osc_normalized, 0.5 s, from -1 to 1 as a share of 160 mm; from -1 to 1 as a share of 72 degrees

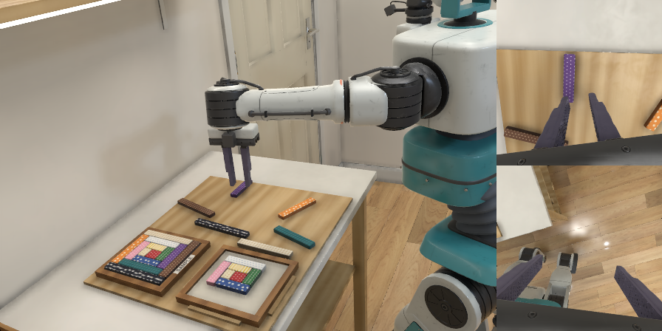R 316 -197 251, 0 0 -100, 0 -100 0, 128. L 530 287 59, -1 0 -100, -82 -57 1, 35. Camera -473 916 669, 75 -50 -43, -59 -80 -11

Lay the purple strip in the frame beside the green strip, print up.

[0.000, 0.000, 0.000, 0.000, 0.000, 0.000, -1.00, 0.175, -0.131, -0.081, 0.002, 0.002, -0.130, 0.46]
